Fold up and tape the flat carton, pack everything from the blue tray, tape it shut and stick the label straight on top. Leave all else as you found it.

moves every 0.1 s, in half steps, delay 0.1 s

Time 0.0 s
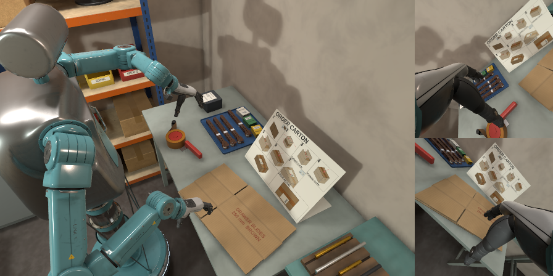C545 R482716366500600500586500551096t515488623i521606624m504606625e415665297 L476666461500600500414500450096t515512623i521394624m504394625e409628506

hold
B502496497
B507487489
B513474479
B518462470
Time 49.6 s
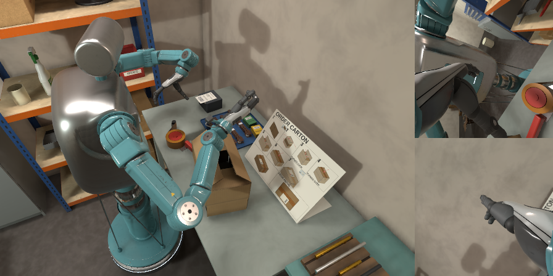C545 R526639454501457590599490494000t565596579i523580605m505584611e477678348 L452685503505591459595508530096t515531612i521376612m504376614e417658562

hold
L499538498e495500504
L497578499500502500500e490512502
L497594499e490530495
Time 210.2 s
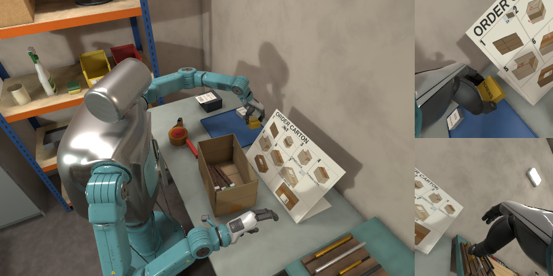C545 R540697350576561524559420514071t515504625i521589625m504590625e429717310 L551711493487598486405484473046t515484624i521423626m504423625e471670530

L459440409491504499500e517478487
L460444406492504501500
L459448404493504503500
L459454402495506504500
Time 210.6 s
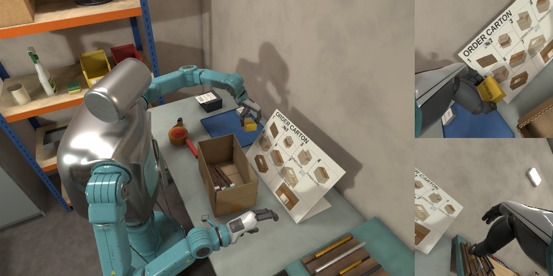C545 R540697350576561524559420514071t515504625i521589625m504590625e429717310 L543699474488597480404483476046t515484624i521423626m504423625e474666528

L456460401495506504500
L451470399496506506500
L446480398499506509500e537484445
L445490399506504511500e542480431
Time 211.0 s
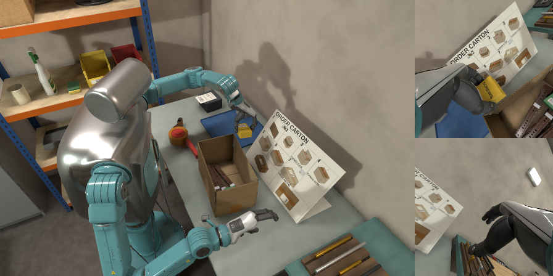C545 R540697350576561524559421514071t515504625i521589625m504590625e429718310 L533691453484596477404480480046t515484624i521423626m504423625e481663519

L443500400513500512500e542468420
L441510407521496511500e539446410
L446520420525494510500e530430410
L466548451519494506500e517460442
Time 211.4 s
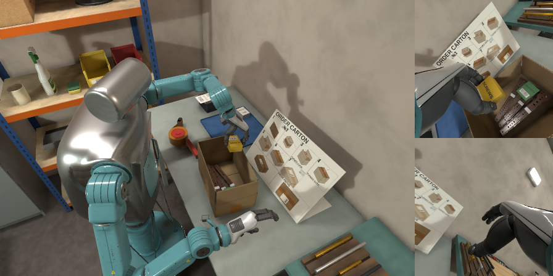C545 R541697350576561524559421514071t515504625i521589625m504590625e429717310 L521690433477596486406474478046t515484624i521423626m504423625e490656503

L489576483e506508481
L501592502e501540504
L499594503e500550506
L500592500e500552504
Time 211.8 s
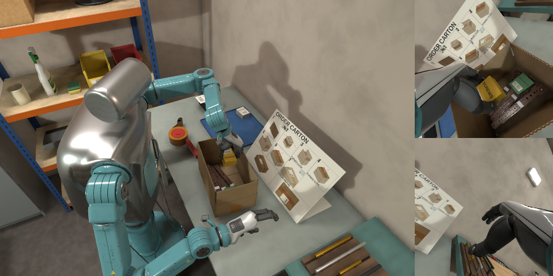C545 R540697350576561524559420514071t515504625i521589625m504590625e429717310 L516704427475597493407474473046t516484624i521423626m504423625e492654496

L500590500e497552503
L500592500e496548501
L500590500e493556498
L500580500
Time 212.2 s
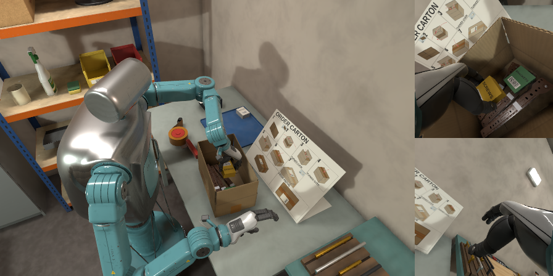C545 R540697350576561524559421514071t515504625i521589625m504590625e429717310 L516724427474596493407474474046t516484624i521423626m504423625e492665496

L500568500
L500552500
L500538500
L500520500
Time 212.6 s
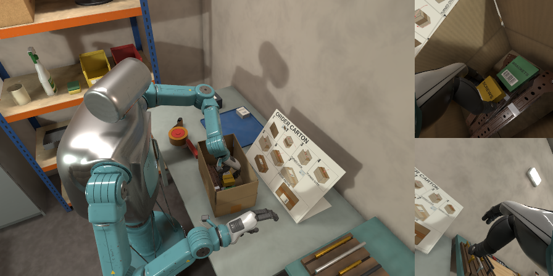C545 R540697350576561524559421514071t515504625i521589625m504590625e429717310 L516739427474596493407474473046t516484624i521423626m504423625e491675495

L500508500
hold
hold
Lt502460487i500528492
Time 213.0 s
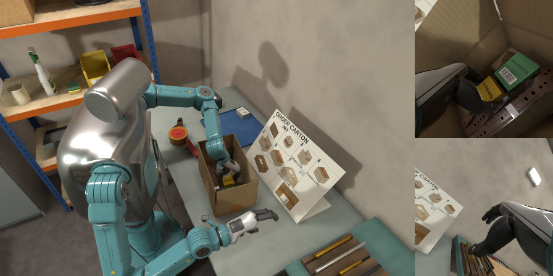C545 R540697350576561524559421514071t515504625i521589625m504590625e429717310 L516742427475596493407474474046t516484624i521423626m504423625e490676495

Lt501479496i500515497m500508498
Lt501500500i499500500m500501500
Lt500501500i499499500m500499500
Lt500501500i500498500m500498500
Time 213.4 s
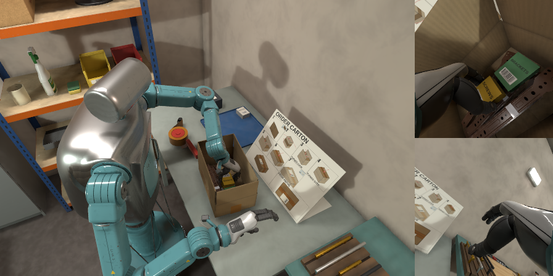C545 R540697350576561524559421514071t515504625i521589625m504590625e429717310 L516742427475596493407474474048t515485624i521423626m504422625e490676495

Lt500501500i500498500m500498500
Lt500501500i500497500m500497500
L500472500t500502500
L500426500t500501499
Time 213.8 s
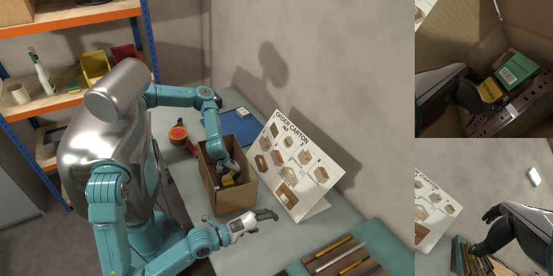C545 R540697350576561524559421514071t515504625i521589625m504590625e429717310 L516742427475596493407474474053t516488625i520420626m504420626e490676495

L500390500t500497500i501502500m500502500e510440509
L500378500t500490499i500506499m501504499e510432505
L500376500t500497500i500502500m500501500e507432502
L500378500t500501500e504434499
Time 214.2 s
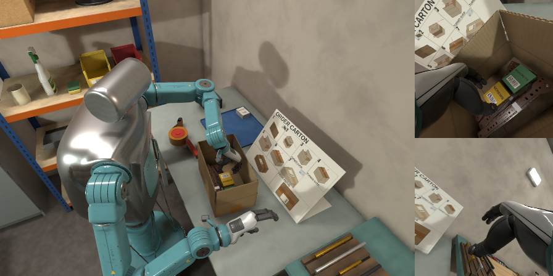C545 R540697350576561524559420514071t515504625i521589625m504590625e429717310 L516722427475597493407474474050t516485624i521421625m504420625e492666496

L503390503495500504500t500509500i500493500m500494500
L507414506489498511500t500512500i500489500m500490500
L516434515477498519500
L524448525461498528500
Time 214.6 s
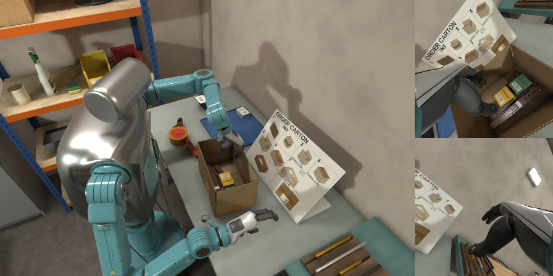C545 R540697350576561524559420514071t515504625i521589625m504590625e429717310 L517699427472595489408470474060t515490624i521416625m504415625e492655497

L529458536449502530500
L530470546443506526500
L529482560442510516500
L527498576440512506500
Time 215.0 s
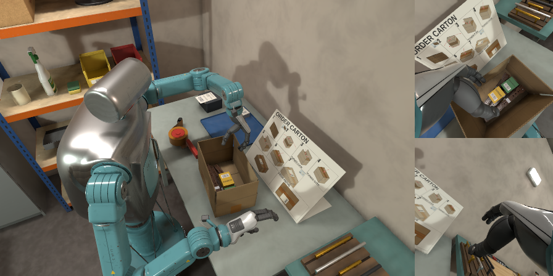C545 R540697350576561524559421514071t515504625i521589625m504590625e429717310 L522689433454580460416447490070t515496624i521410625m504410625e487660510

L523514594445510495500
L517526611451508484500e416552588
L511532618463504476500e409538582
L505532620474500471500
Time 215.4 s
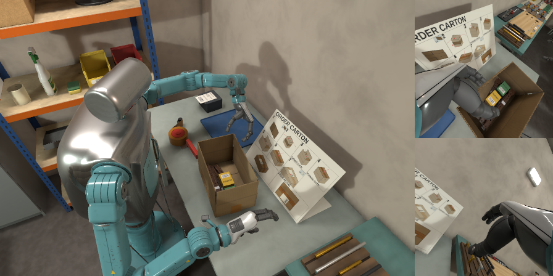C545 R540697350576561524559421514071t515504625i521589625m504590625e429717310 L526690451452560436415450518070t515496624i521410625m504410625e472672528

L500532618489498470500
L497532617502494471500
L497532617513490473500
L496530615522486474500
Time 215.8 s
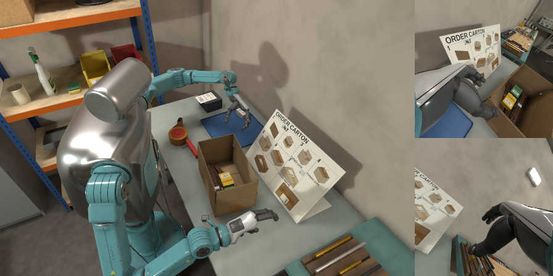C545 R540697350576561524559421514071t515504625i521589625m504590625e429717310 L527697476466562429406472520070t515496624i521410625m504410625e454675541

L496528615530486478500
L498526612538486481500
L504528612542486486500
L510532610547486493500
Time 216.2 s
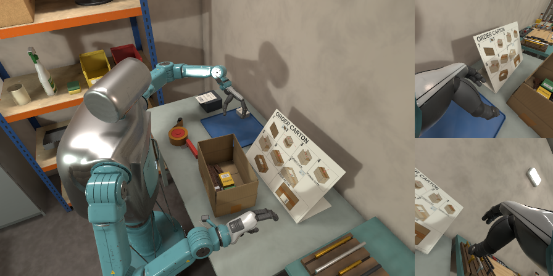C545 R540697350576561524559420514071t515504625i521589625m504590625e429717310 L527704501484579441401485506070t515496624i521410625m504410625e441670548

L518534609547484499500
L529534605544482505500
L541534602541478508500e538506488
L548536599536476510500
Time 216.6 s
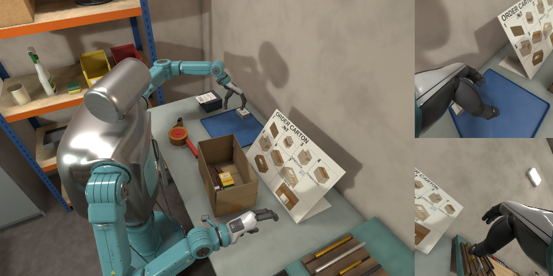C545 R540697350576561524559420514071t515504625i521589625m504590625e429717310 L531711525491594468401488491070t515496624i521410625m504410625e440669549

L557534598529474508500
L561538594524472508500
L555542584519472506500
L546540570515476505500
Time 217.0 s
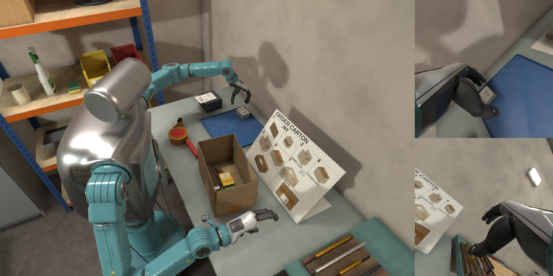C545 R540697350576561524559421514071t515504625i521589625m504590625e429717310 L542719547488598487406485470070t515496624i521410625m504410625e452672543

L532532550510482505500
L520520529507488502500
L511512513504494500500
hold
